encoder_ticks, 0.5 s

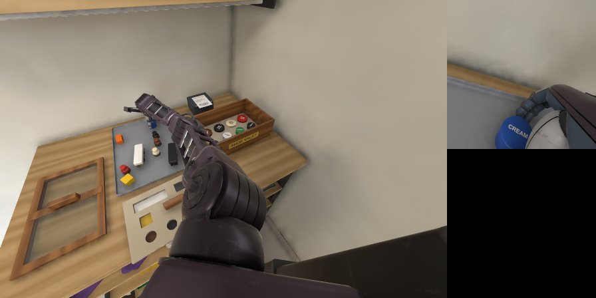R joints 43 56 -15 43 29 -58 57, 508 -646 30, 25 6 -97, 23 -97 0, 53, tips 12 7 105, 20 72 106, 5 72 106, -8 33 56, -18 32 50. Torso joints 667. Base. Head -83 49. Camera 61 -81 525, 8 -65 -75, -99 -12 0
2543,2683,1874,2540,2382,1386,2693,53,12,7,105,20,72,106,5,72,106,-8,33,56,-18,32,50,667,0,0,2048,1104,2602

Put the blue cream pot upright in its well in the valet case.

2549,2680,1872,2533,2376,1385,2697,42,13,13,105,20,67,106,5,65,106,-8,33,56,-18,32,50,667,0,0,2048,1104,2602
